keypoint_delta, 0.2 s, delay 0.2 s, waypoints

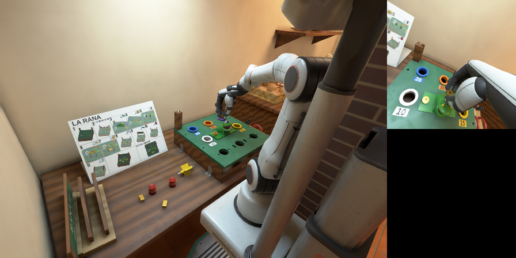R 186 477 948, -6 100 1, -44 -3 90, 15, tips 21 47 176, 34 82 178, 9 85 177, -14 60 79, -31 59 72. Base. Camera 705, 3 52 85, 100 -5 0

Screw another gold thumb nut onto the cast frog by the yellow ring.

R559530531498500512506500484t503524492i497486495m499491496r500500500l501500501 B500500500
